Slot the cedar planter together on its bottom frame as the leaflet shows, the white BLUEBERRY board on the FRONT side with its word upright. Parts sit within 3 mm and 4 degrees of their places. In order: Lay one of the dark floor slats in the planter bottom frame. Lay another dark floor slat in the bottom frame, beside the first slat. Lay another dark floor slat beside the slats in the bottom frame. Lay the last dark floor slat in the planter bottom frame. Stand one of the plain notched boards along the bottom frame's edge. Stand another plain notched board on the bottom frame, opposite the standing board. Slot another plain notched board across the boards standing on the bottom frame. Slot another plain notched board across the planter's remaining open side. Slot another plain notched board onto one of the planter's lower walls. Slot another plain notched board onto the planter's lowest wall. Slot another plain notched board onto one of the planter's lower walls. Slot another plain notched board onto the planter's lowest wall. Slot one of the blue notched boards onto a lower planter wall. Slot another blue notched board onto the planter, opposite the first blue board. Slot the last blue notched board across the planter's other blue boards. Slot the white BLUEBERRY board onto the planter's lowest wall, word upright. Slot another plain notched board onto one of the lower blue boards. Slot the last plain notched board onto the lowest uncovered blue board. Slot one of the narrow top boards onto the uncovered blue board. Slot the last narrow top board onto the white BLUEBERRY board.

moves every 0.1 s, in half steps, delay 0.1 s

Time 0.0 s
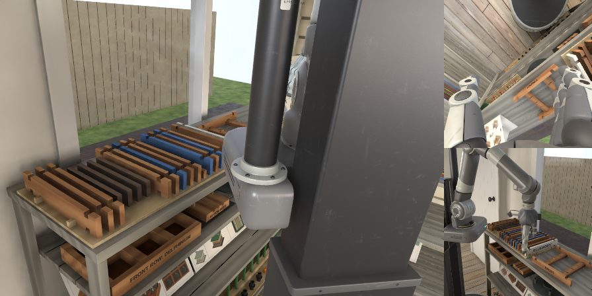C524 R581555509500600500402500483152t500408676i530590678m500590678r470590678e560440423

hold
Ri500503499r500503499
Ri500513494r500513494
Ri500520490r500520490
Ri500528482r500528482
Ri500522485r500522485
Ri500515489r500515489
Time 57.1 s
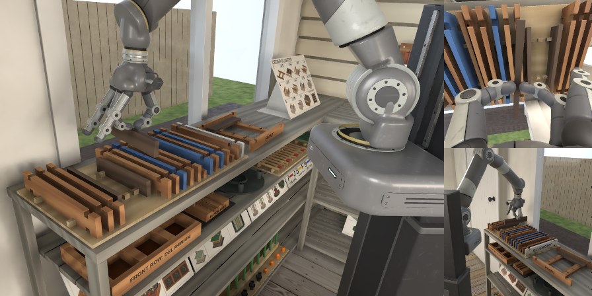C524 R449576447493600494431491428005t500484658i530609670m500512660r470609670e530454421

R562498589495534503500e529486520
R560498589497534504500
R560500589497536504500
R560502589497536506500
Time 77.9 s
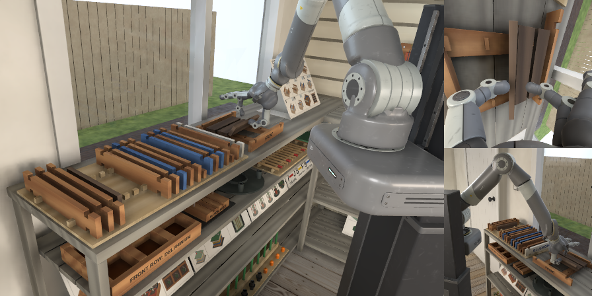C524 R531598552454584528428446543029t500472658i530624657m500525661r470624657e571462473

hold
R500500498498500498500
R503504496495500493500
R505508497492500486500
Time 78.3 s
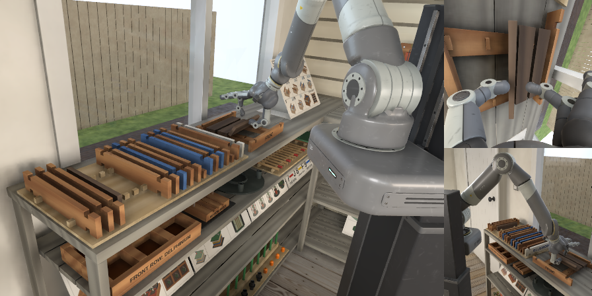C524 R531598552455585527427447544029t500472658i530624657m500525661r470624657e571462472

R505512497491500484500
R502512498489500484500
R502512498489500484500
R502512498491500484500
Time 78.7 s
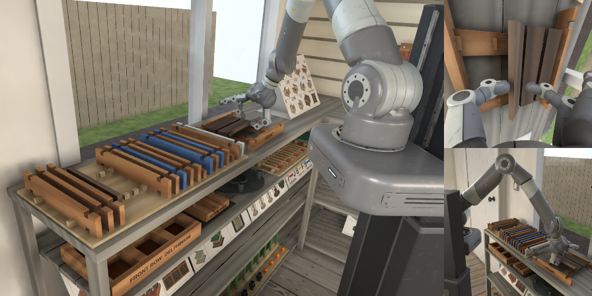C524 R532600552465591520422459548029t500472658i530624657m500525661r470624657e562463471

R500514498491500484500
R500514500491500484500
R498516500491500484500
R500512500492500486500
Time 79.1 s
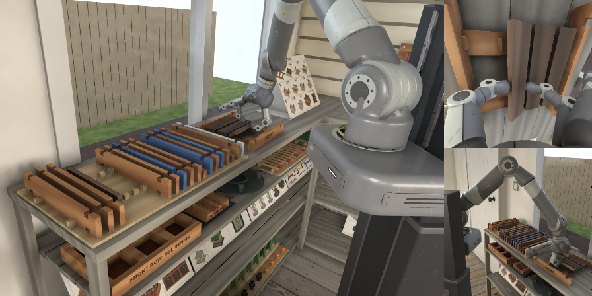C524 R533604551476596514418472550029t500472658i530624657m500525661r470624657e553467471

R502508498496500491500
R505500497499500496500
R507494493498500498500
R507476495
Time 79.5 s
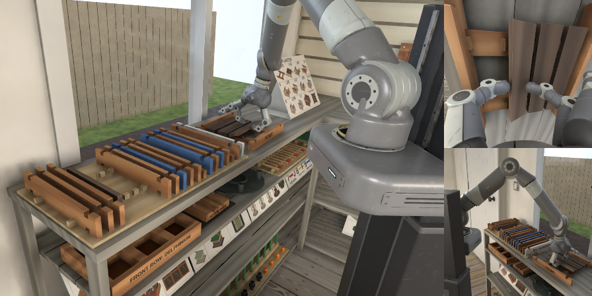C524 R534605551482598511417479551029t500472658i530624657m500525661r470624657e548470471

R504452499t500501500
R500436500
R500434498
R500444500
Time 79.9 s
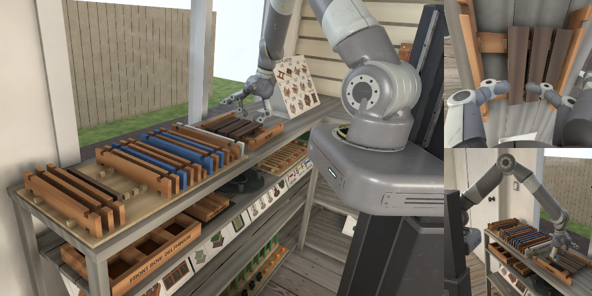C524 R535594550482598511416479551028t500473658i530624657m500525661r470624657e549465466

R500460502
R500478500
R500492500
R500498500
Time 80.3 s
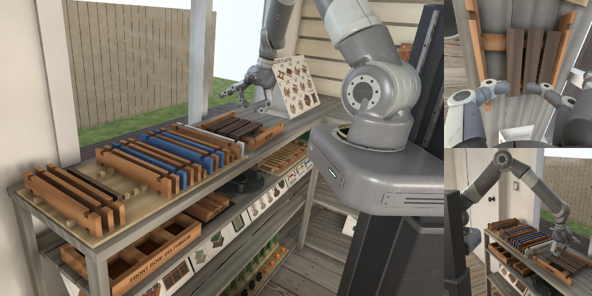C524 R535586550482598510416479551028t500473658i530624657m500525661r470624657e550461462

hold
hold
hold
R486500479500498500500t500505500m500494500
R470500457
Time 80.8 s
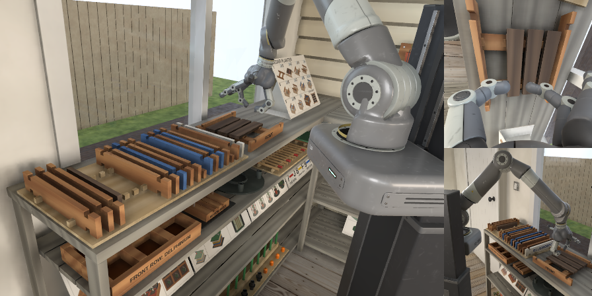C524 R535586550482598510416479551028t500473658i530624657m500525661r470624657e550461462

R453496436502492500500
R444496422502486502500t500499500m500499499
R443498418502480502500t500501499i500498502m500496498r500499501
R443498418502474502500t500502500i500501500m500499500r500500499
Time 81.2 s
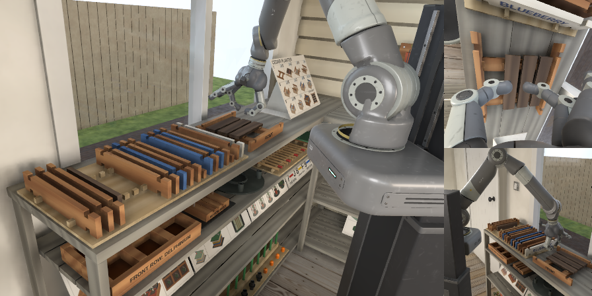C524 R524586535480597510413478544019t500477658i530624657m500519660r470624657e549456454

R439498415499470504500t500501499i500500501m500497499r500500499
R439496415499468504500t500503499i500495504m500495498r500498502
R441496417501468504500t500501500i500499500m500501500r500503497
R441498417501468504500i500502498r500503497
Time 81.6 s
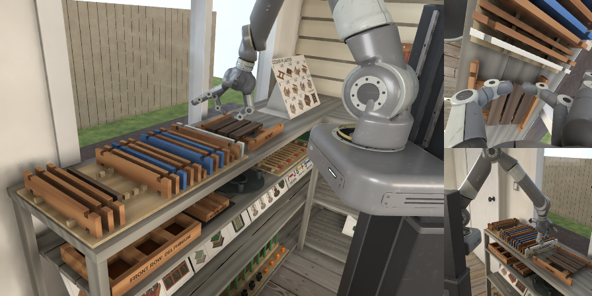C524 R510585516476597506406475522013t500479657i530621660m500515659r470620661e551450445

R441498415499468506500r500505496
R441498415497468506500m500502501r500503497
R441498417499468504500
R439498417499468504500r500505496
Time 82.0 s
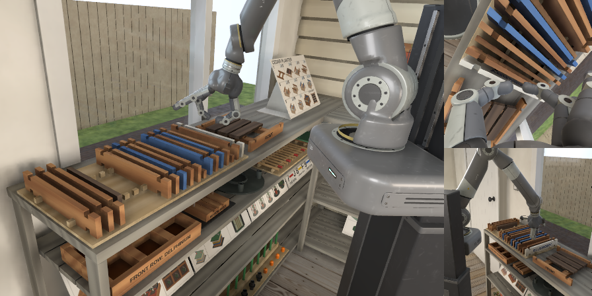C524 R497585497472596499404472498016t500479658i530625657m500518660r470621661e552447439

R441498417499468506500r500503497
R441498417497468506500
R441498417497468504500r500505496
R439500417497468504500r500505496e481504484
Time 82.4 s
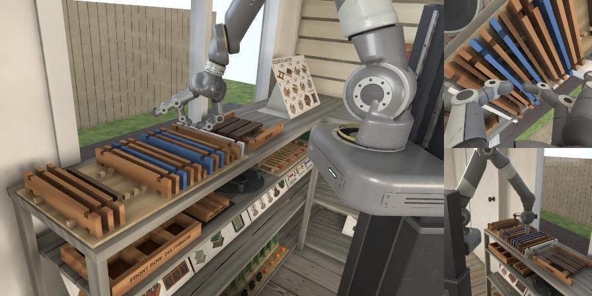C524 R483584478470595492409468475016t500479658i530625657m500518660r470620662e551447435

R441500417497468506500e478504486
R441498417497468506500
R439498417497470506500
R439500417497470506500
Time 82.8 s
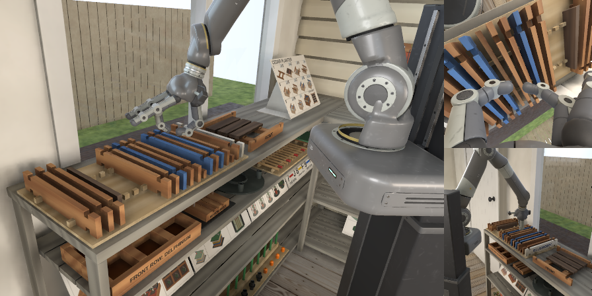C524 R470584459470594483419465453016t500479658i530625657m500518660r470624657e547447432

R441502417497468504500
R438502419497468504500
R439502417495468505500
R441502417495470505500
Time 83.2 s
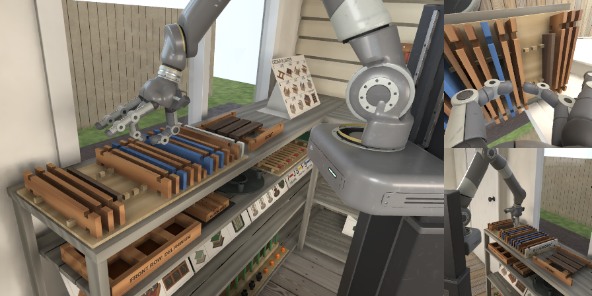C524 R456584441473593474433462436016t500479658i530625657m500518660r470625657e540450430

R441502417497476504500
R440504419498482502500
R447506427498488502500
R455508438500492502500
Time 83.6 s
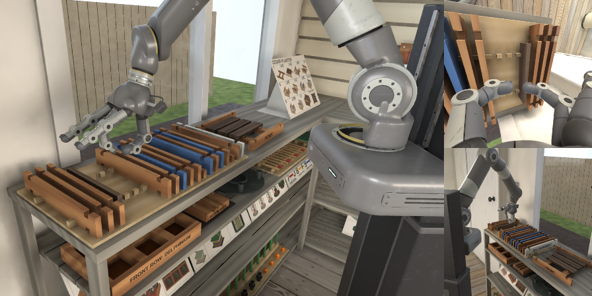C524 R442585422477592467446460426016t500479658i530625657m500518660r470625657e531455428

R468512455
R478514467
R489518484
R497520495
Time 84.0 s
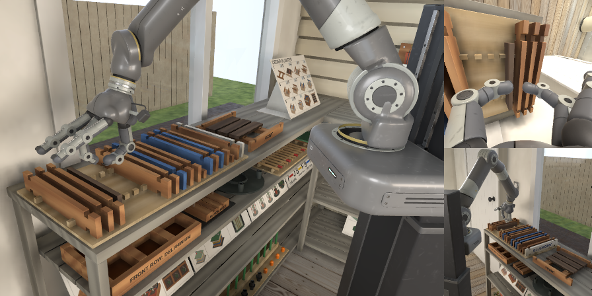C524 R436588413477592467448460425016t500479658i530625657m500518660r470625657e525459425

R500514502
hold
hold
hold
hold
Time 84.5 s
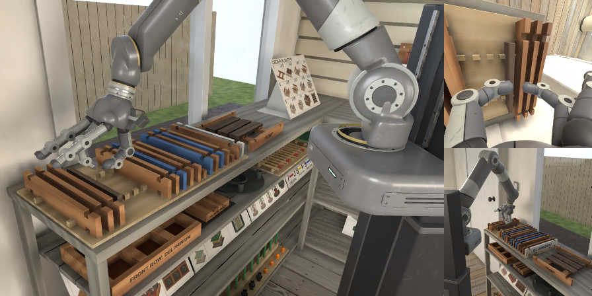C524 R436591413477591467448459425016t500479658i530625657m500518660r470625657e524460425

R486516510
R474532517
R470542519498500500500
R477540516
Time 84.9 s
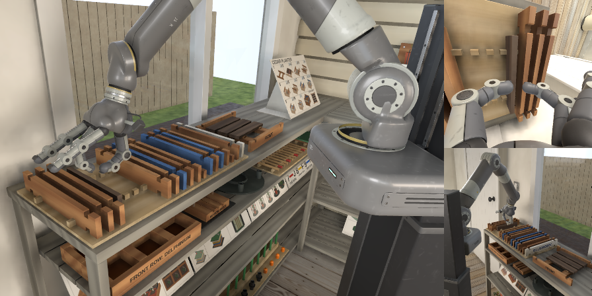C524 R432595415477591466448459425016t500479658i530625657m500518660r470625657e520464427

R488532510
R495524503
R500512500
R500502500
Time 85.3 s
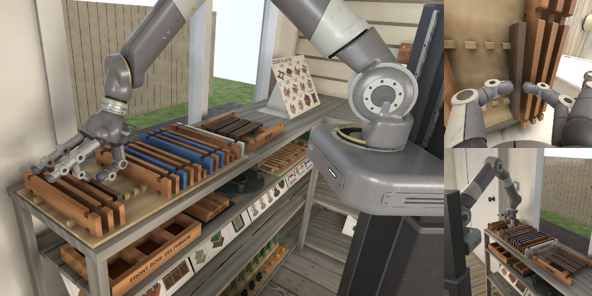C524 R429602417477591466448459425016t500479658i530625657m500518660r470625657e515470430

hold
R500500500
Rt500504500m500496500
Rt500505500m500495500
Rm500495500
Rt500504500m500495500
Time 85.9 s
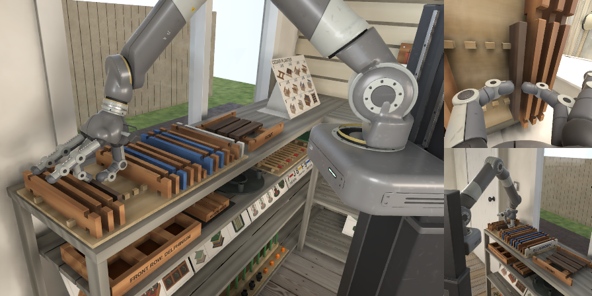C524 R429602417477591466448459425011t500481658i530625657m500516660r470625657e515470430

Rt500503500m500495500
Rt500499500m500499499
Rt500501499i500497503m500495497r500498502
Rt500503497i500493506m500492494r500494505
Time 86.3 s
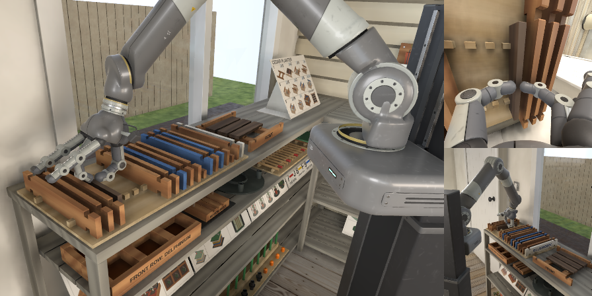C524 R429602417477591466448459425006t500484658i530625657m500514661r470625657e515470430

Rt500505497i500493506m500490494r500493506
Ri500492506r500492506
Rt500506497i500492506r500492506
Ri500492506r500492506
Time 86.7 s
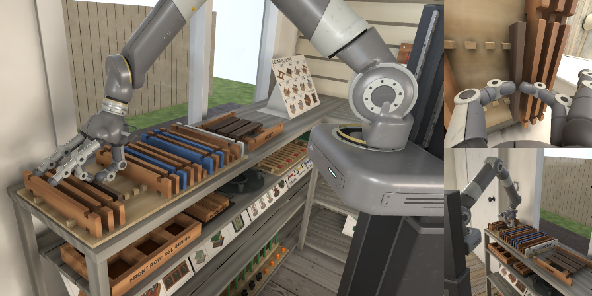C524 R429602417477591466448459425007t500483658i530618663m500513660r470618663e515470430

Ri500492505r500492505
R500496500i500492505r500492505
R500478500i500492505r500492505
R500456500i500492505r500492505
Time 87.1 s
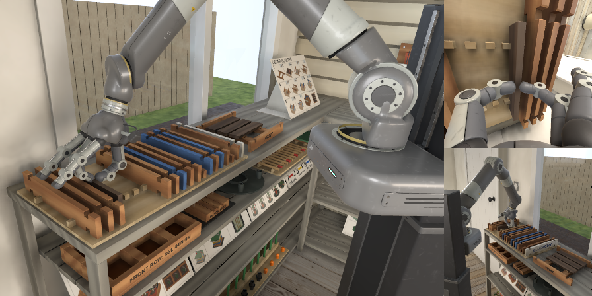C524 R429602417477591466448459425006t500483658i530608669m500513660r470608670e516470430

R500442500i500492504r500492504e524470480
R502440500
R500452500500500500500
R503466505i500496502r500496502
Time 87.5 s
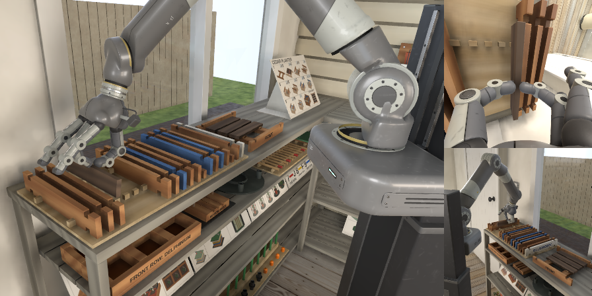C524 R430590417477591466448459425006t500483658i530598675m500513660r470599675e520464427

R519476520
R535482539
R552486557500504500500
R564490571500508500500
